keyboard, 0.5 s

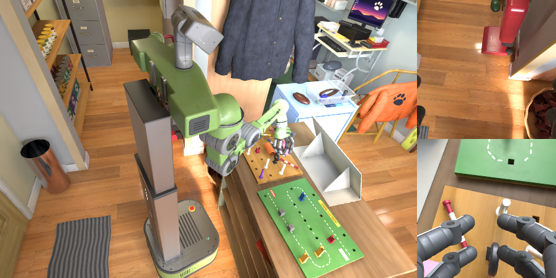R 475 963 897, 25 87 -42, -87 1 -50, 21, tips 18 -19 146, 18 19 146, -18 18 146, -18 -18 147. L -288 779 1416, -16 87 47, 95 0 32, 126, tips 18 74 147, 18 -74 147, -18 -74 147, -18 74 147. Base. Camera 1093, 4 70 71, 100 -6 0

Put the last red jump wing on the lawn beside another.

R> a22 r1 w28 k1 q20 l1 x1
